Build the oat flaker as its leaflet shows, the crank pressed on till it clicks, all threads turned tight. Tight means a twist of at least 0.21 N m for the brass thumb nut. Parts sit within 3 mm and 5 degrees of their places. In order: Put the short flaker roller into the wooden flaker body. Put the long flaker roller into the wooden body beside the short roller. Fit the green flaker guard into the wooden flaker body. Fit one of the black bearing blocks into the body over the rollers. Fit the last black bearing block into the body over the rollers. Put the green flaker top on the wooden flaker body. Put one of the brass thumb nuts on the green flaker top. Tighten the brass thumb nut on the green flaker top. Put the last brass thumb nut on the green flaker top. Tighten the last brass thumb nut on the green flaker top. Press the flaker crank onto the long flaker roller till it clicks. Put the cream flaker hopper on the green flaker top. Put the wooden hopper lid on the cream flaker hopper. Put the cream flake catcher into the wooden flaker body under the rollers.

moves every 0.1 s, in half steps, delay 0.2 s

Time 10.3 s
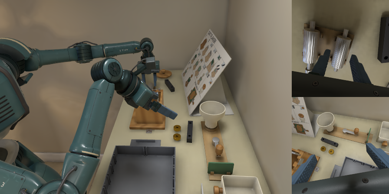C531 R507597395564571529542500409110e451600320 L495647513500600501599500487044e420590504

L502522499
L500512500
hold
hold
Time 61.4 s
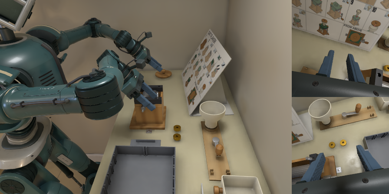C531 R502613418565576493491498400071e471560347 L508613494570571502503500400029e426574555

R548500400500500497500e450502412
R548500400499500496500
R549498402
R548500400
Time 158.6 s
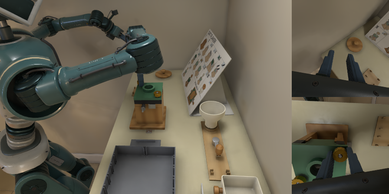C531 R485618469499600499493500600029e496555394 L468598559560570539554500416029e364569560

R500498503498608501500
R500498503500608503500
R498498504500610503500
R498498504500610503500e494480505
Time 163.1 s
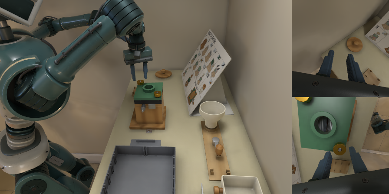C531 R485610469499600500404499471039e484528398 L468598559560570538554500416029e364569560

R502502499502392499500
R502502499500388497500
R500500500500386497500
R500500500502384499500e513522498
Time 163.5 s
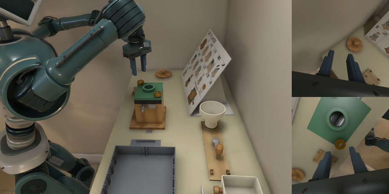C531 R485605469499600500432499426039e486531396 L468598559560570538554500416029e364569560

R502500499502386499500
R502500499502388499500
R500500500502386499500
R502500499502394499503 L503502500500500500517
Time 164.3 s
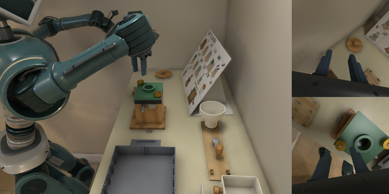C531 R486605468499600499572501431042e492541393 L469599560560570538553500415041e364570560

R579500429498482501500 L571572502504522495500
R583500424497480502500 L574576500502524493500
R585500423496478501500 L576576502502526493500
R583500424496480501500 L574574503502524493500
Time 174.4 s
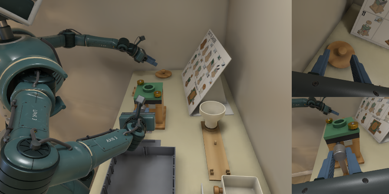C531 R487619423509527596600500491025e448568313 L505634560578562513516500401046e388585554

R497514510501500502500
R498522514
R497528517500500503500
R496530518
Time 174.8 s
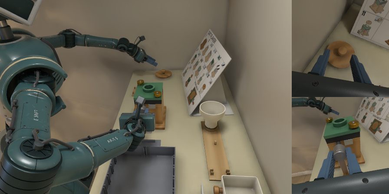C531 R487621424509527596600500491025e449569313 L505634560578562513516500401046e388585554

R496530518500500503500
R496524515
R497514512
R499508516
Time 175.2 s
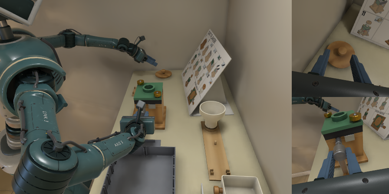C531 R486627428508527596600502491025e456573316 L505634560578562513516500401046e388585554

R501504519
R501502522
R501500519
R501500514
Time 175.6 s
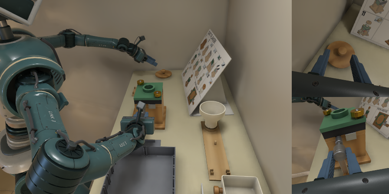C531 R486629431508527596600502491025e460574318 L505634560578562513516500401046e388585554

R502500509
hold
hold
hold
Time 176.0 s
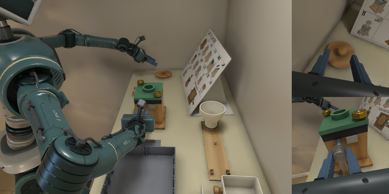C531 R486629434508528596600502491025e462574320 L505634560578562513516500401046e388585554

R502500509
R500500517500498500500
R501500522
R501500524
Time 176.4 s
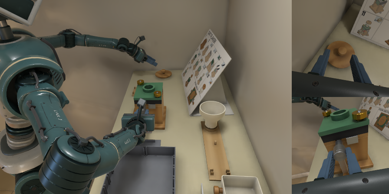C531 R486629435508527596600502491025e462574320 L505634560578562513516500401046e388585554

R503500530
R503500535
hold
R502498523
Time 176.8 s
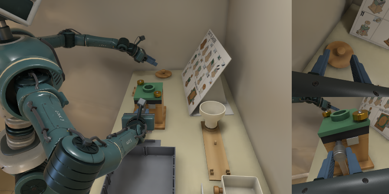C531 R486629436509527596600502491026e465575322 L505633560578561513516501401046e388585554

R501498512
R500498500
R498498491
R497498485
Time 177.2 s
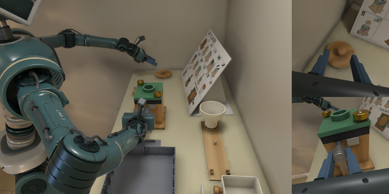C531 R486629436508527596600502491025e464575321 L504634561578562513516500401046e387585554

R498498487
hold
hold
R499500488502500499513
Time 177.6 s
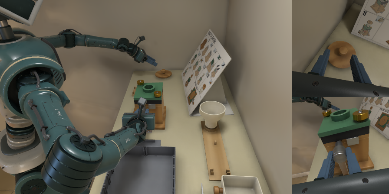C531 R486629436507528596600502492025e463574321 L505634561578562513516500401046e387585554

hold
hold
R499500498
R500500500
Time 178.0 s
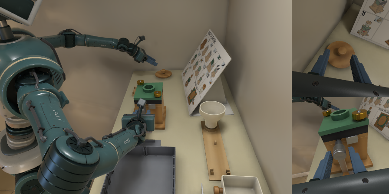C531 R486629434508528596600502491038e462574320 L505634560578562513516500401046e388585554

R497494482
R496490461
R494486445
R495484439498500501540
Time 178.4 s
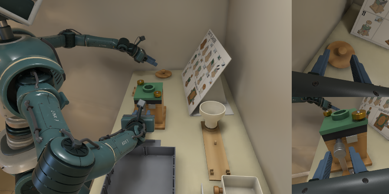C531 R486628431508527596600502491038e460574319 L505634560578562513516500401046e388585554

R510488453497504502540
R531494467495508504540
R560496463489516505540
R582496450483522507540
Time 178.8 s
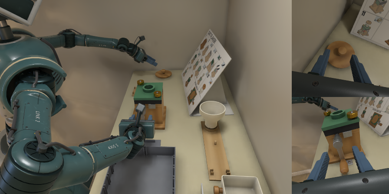C531 R488626420510530595599503488062e448569313 L505634560578562513516500401046e388585554

R594494439482526509540
R599492439483528510500
R604490453483528510500
R603488471482526509500
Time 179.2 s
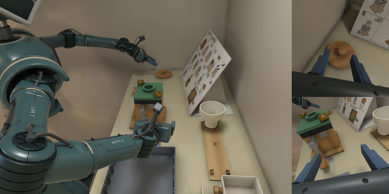C531 R507625408524543587595506470098e448563314 L505634560578562513516500401046e388585554

R593486491483524507500
R584484506486522508500e548500524
R578484515486520508500e547516523
R576484519488520507500e547532523
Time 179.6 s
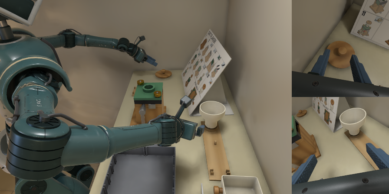C531 R525623405534554577589507455110e454560317 L505634560578562513516500401046e388585554

R573486521488520507500
R563486525488520507500
R550490538486524508500
R538490552485526506500
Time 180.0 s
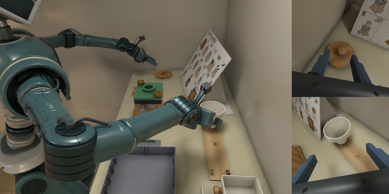C531 R542621410541565564581506442110e466572323 L505634560578562513516500401046e388585554

R527490570483526507500 L500500500
R518490581483524507500
R511490572488520507500
R504494549491514504500
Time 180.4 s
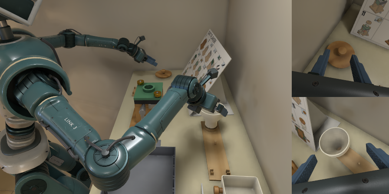C531 R548619424547574548569502428110e478594339 L505634560578562513516500401046e388585554

R501498524494508502500
hold
hold
hold
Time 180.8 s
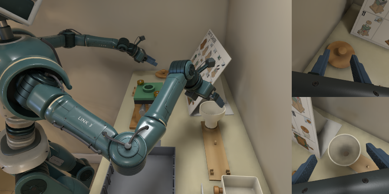C531 R549618431549577541564500423110e484597348 L505634560578562513516500401046e388585554

hold
R503508500
R508520501
R514536502
R516546505498498501500
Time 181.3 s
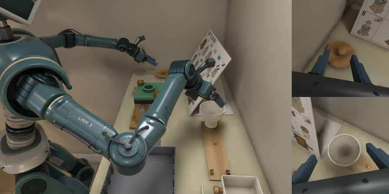C531 R549619431549577541564500423110e483598348 L505634560578562513516500401046e388585554

R519550509
R518548511
R515540511
R512532509
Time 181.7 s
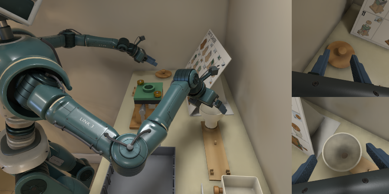C531 R552627432548577541565500424110e483600350 L505634560578562513516500401046e388585554

R508520504
R502512503
hold
hold
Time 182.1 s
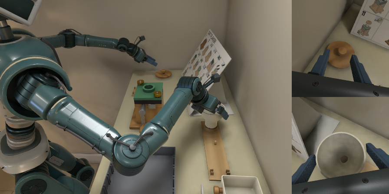C531 R555634434548577541565500424110e483603352 L505634560578562513516500401046e388585554

R502500499500500500496
hold
R500498500500500500496
R500498500500500500496
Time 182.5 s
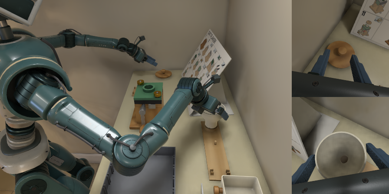C531 R555635434548577541565500424106e483603352 L505634560578562513516500401046e388585554

R500500500500502500496
R500500500500502500496
R498500501500500500496
R500500500500498500496
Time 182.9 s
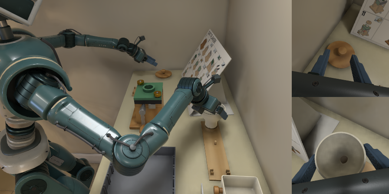C531 R555635435549577541564500423098e483603352 L505634560578562513516500401046e388585554

R500500500500500500496
hold
R500500500500500500496
hold
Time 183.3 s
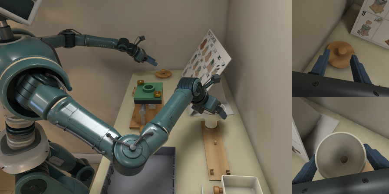C531 R555634435549577541564500423096e483603352 L505634560578562513516500401046e388585554

hold
R500492500
R500482500
R496462501500498500500
R489442498500496500500
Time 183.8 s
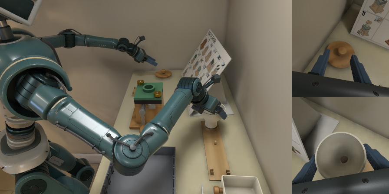C531 R555634435549577541564500423096e484603352 L505634560578562513516500401046e388585554

R479420498500494500500
R470408497500492500500
R465398496500490500500
R462394496502488499500
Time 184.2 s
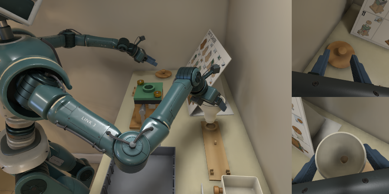C531 R552620434547577542567500426096e485598351 L505634560578562513516500401046e388585554

R459396495502488499500
R456404495500488500500
R444424494500490500500
R430444492500490500500
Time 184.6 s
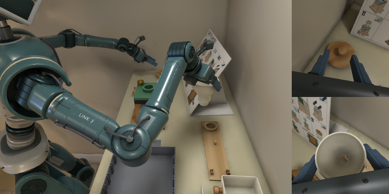C531 R544598433544577546573500431096e487590349 L505634560578562513516500401046e388585554

R413472487500488500500
R402490485500488500500
R398502486500490500500
R402502488501490502500
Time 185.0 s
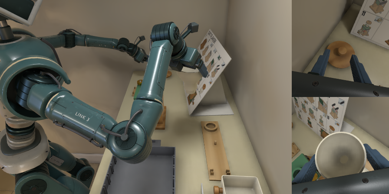C531 R528588430541577550578499437096e483586342 L505634560578562513516500401046e388585554

R426502490501492502500
R450502492
R476502498500498500500
hold
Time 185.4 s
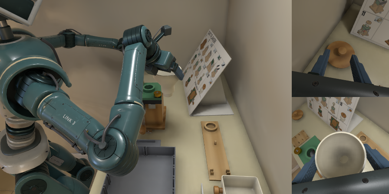C531 R511588427538576552581500442096e478582334 L505634560578562513516500401046e388585554

hold
hold
R495500514
R486502532
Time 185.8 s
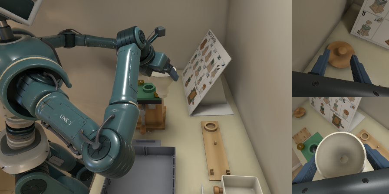C531 R508588427537576553582500442096e477581333 L505634560578562513516500401046e388585554

R475508558500498503500
R468510578
R464508589501500502500
R462508593
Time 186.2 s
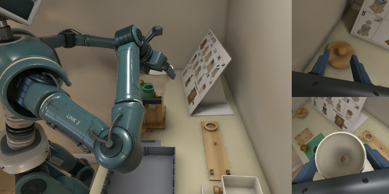C531 R505589433537577553582500443096e482586340 L505634560578562513516500401046e388585554

R464510583
R473512567
R482510540501498502500
R491508519
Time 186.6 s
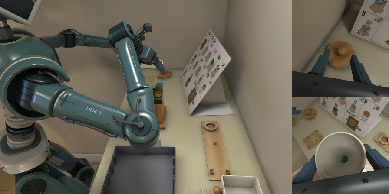C531 R496591454537577553582500443096e493591366 L505634560578562513516500401046e388585554

R498506507
hold
R500500500
hold
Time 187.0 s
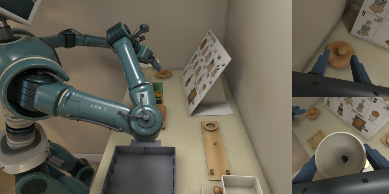C531 R495592458536577553582501443096e494592369 L505634560578562513516500401046e388585554

hold
R500502500500502500500
R501504502497502500500
R500510503
R500516503
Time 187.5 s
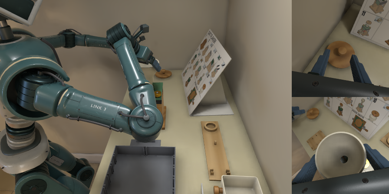C531 R495593458536577552582501443096e494592369 L505634560578562513516500401046e388585554

R500522500500502500500
R502522499
R500522500
R500518500
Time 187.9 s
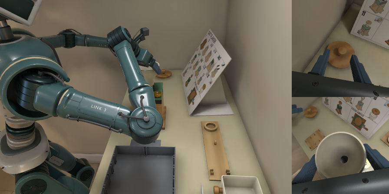C531 R495597458537577552581500442096e493594368 L505634560578562513516500401046e388585554

R500510500
R499506498
hold
hold
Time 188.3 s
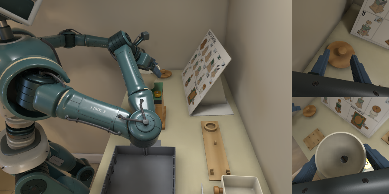C531 R495599458537577552581500442096e492595367 L505634560578562513516500401046e388585554

R500504500498500501515
hold
hold
hold
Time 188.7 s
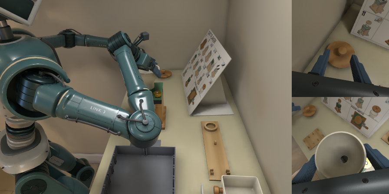C531 R495600458537577552581500442107e492595367 L505634560578562513516500401046e388585554

R499498498
R494484492 L508500497
R489466485 L514500492
R483450480 L516498491
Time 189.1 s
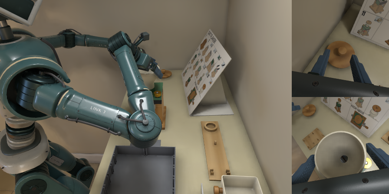C531 R494599458537577552581500442110e493595367 L505634560578562513516500401046e388585553

R481446477 L514498492
R487464485
L503500498
hold
